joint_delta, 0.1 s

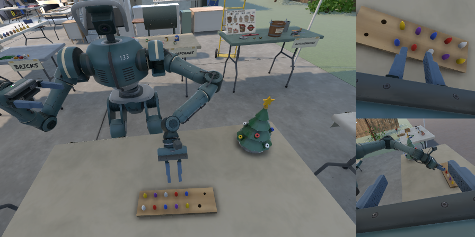R joints 39 29 8 116 -70 88 -25, 400 -155 370, 12 98 -14, 99 -12 3, 110. L joints 75 52 -91 102 -144 55 69, 598 237 74, 72 -2 -70, -1 -100 2, 30. Torso joints 314. Base. Camera 922 237 659, -75 6 -66, 11 99 -4

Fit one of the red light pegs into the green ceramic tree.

L496494498488499493495500 B500500500
